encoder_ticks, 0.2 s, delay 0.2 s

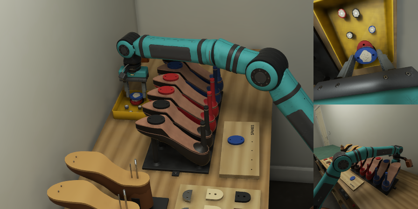R joints 11 35 61 0 84 71, 976 -178 42, 0 0 -100, 99 13 0, 58. Base. Camera 216 1468 1174, 32 -77 -55, -94 -33 -8
2173,2446,2738,2049,3004,2861,58,0,0,2048

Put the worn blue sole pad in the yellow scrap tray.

2173,2446,2741,2048,3001,2861,68,0,0,2048
